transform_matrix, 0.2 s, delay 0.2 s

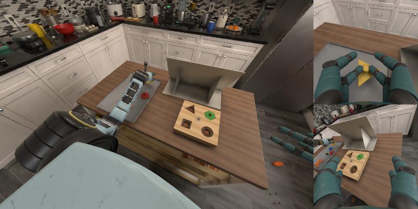R 463 -238 1113, 64 60 -47, 53 -79 -29, 112, tips 19 -66 131, 19 66 131, -19 66 131, -19 -66 131. L 622 477 953, 74 38 -56, 46 -89 -1, 37, tips 19 27 131, 19 -27 131, -19 -13 132, -19 14 132. Base. Head 35 51. Camera 115 43 1433, 51 36 -78, 57 -82 0
right matrix: 0.551 0.533 0.643 0.463 0.065 -0.795 0.603 -0.238 0.832 -0.290 -0.473 1.113; gripper: 0.112; thumb: 0.019 -0.066 0.131; index: 0.019 0.066 0.131; middle: -0.019 0.066 0.131; ring: -0.019 -0.066 0.131
left matrix: 0.501 0.457 0.735 0.622 0.250 -0.890 0.382 0.477 0.829 -0.007 -0.560 0.953; gripper: 0.037; thumb: 0.019 0.027 0.131; index: 0.019 -0.027 0.131; middle: -0.019 -0.013 0.132; ring: -0.019 0.014 0.132
base: 0.000 0.000 0.000
head: 0.612 0.890

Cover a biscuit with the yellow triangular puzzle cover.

right matrix: 0.550 0.532 0.644 0.463 0.065 -0.796 0.602 -0.239 0.833 -0.289 -0.472 1.113
left matrix: 0.557 0.157 0.816 0.564 0.088 -0.988 0.130 0.385 0.826 -0.001 -0.563 0.965; middle: -0.019 -0.002 0.127; ring: -0.019 0.001 0.127
